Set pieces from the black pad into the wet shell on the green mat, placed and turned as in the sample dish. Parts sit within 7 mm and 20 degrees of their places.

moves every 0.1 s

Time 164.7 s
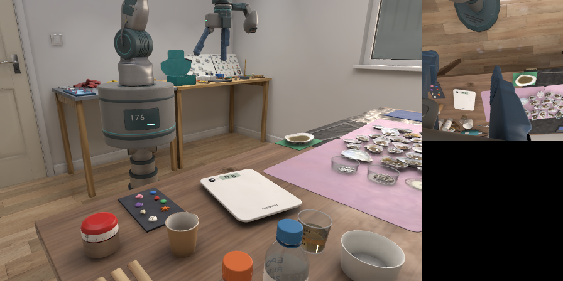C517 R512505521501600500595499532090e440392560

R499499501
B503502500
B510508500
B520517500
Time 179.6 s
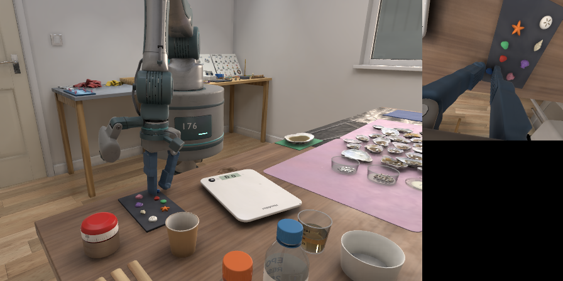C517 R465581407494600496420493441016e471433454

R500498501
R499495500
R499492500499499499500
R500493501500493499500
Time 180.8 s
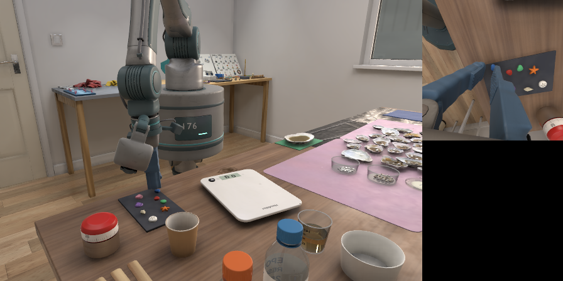C517 R465578408505600504514503401016e466432454

R502498503499441490500
R501498503498441489500
R501498504497441489500
R502498503496441488500
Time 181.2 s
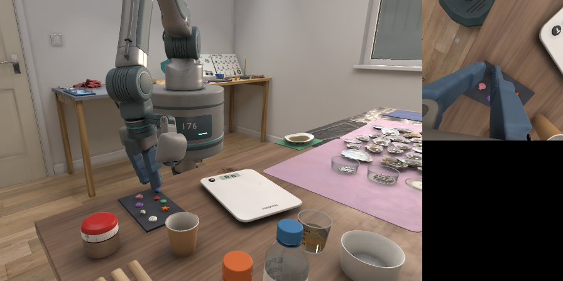C517 R466577409514599510587493452016e463434453

R502499503495442487500
R501499503494444486500
R501499503493448486500
R502498503494456488500
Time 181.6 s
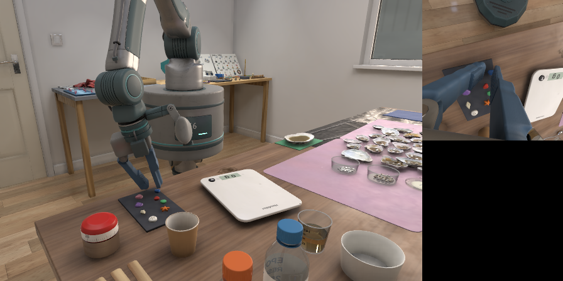C517 R466578409522596516593475525016e461436452

R502499503495465490500
R501499504496474493500
R501499504497482495500
R502500503498491497500
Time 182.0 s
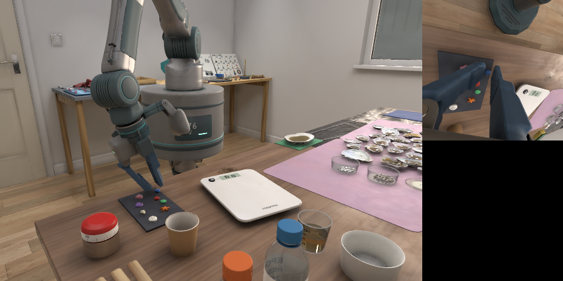C517 R466578410525595518578469554016e459438451

R503502501
R503502500
R502500500
R501499501
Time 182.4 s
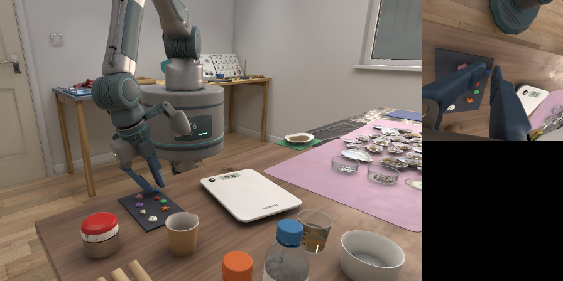C517 R467579410525595518576469557016e460439451

hold
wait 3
R503501500
R504504500500499500500
R504506500
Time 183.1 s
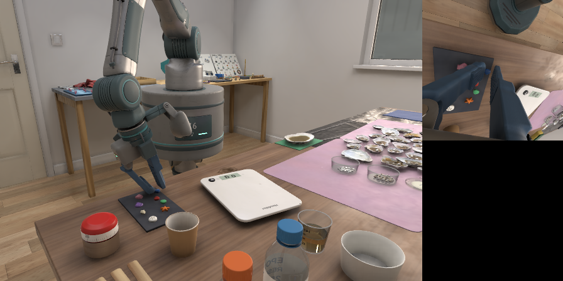C517 R468580410525595519576469557016e460439450

R502505501
R502502502
R503500503
R504499504
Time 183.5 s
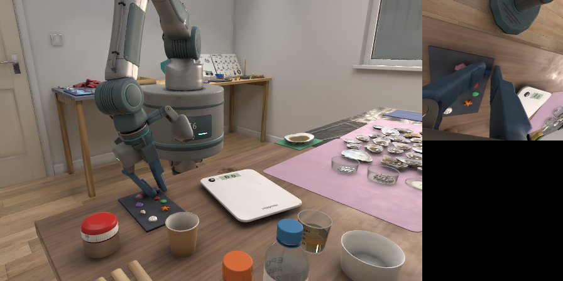C517 R469581410525595519576468557016e460441450

R503499503499500501500
R501499501497500503500
R498500499496500506500
R498499499496500505500
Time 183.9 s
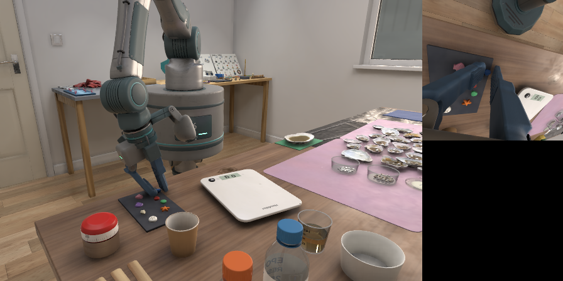C517 R469581410521596516577473558016e462439450

R498499499
hold
hold
hold
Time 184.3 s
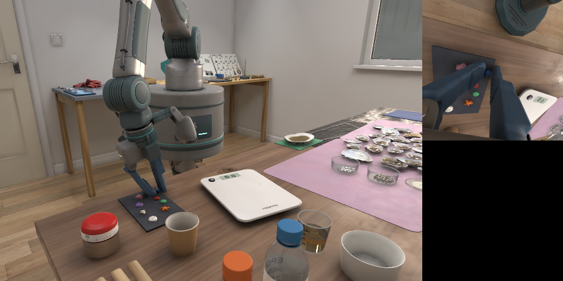C517 R468582410520597514578476558016e462438451

R501498501500500500497
hold
R501499501
R501501501
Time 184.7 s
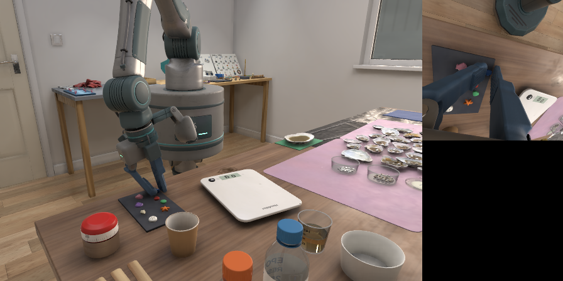C517 R468582410520597514578476558013e462438451

R501502501
hold
R501501502
hold
R501501502500500500497
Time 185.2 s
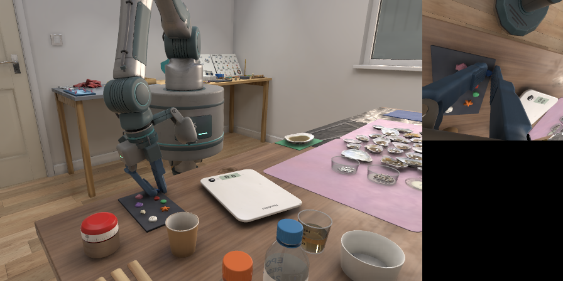C517 R468582410519597514578476558013e462439450

hold
hold
hold
R501497502
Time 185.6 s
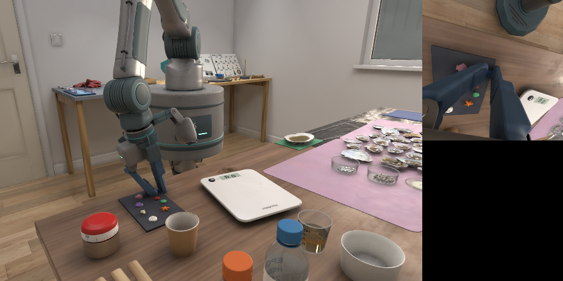C517 R468582410519597514578476558011e462439450

R501492502
R501486501
R500482501
R500484502
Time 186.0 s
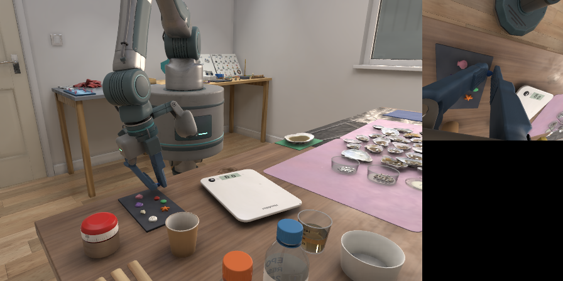C517 R469578410519597514578476558011e463436452

R500490501
hold
hold
hold
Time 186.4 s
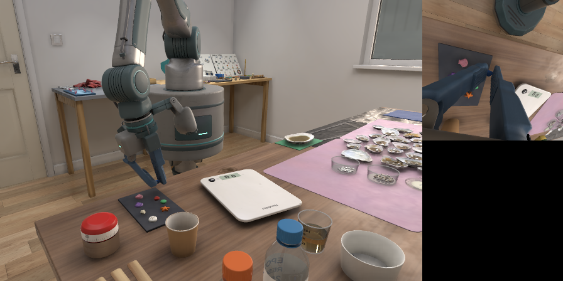C517 R468576410520597514578476558011e463434453

R505495506
R511491511500499500500
R520486517500497500500
R527484523499494500500
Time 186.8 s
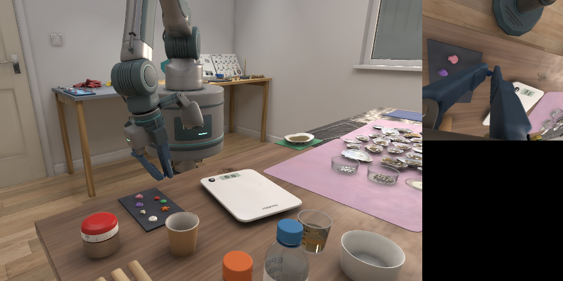C517 R474573414519597515576476560011e465431455

R536484532499488500500
R543485539498481501500
R548488543497471501500
R550491544496463500500
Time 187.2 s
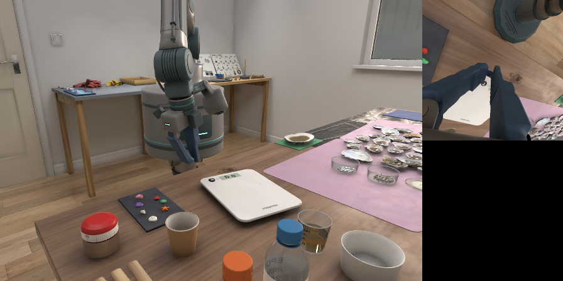C517 R491568429513598516554480582011e477421462

R549494544497457499500
R547496542497455499500
R546497541497454499500
R545498540497453500500
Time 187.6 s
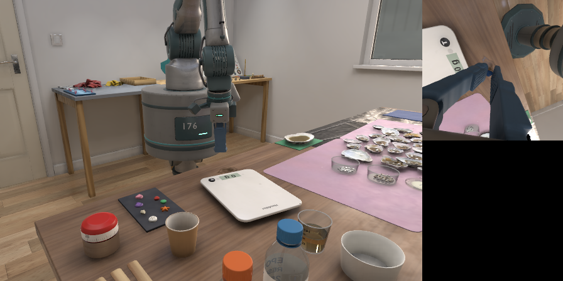C517 R510567446503599516495485599011e494416470

R545498540497453500500
R545499540498453499500
R545499540499453499500
R545499540499453500500
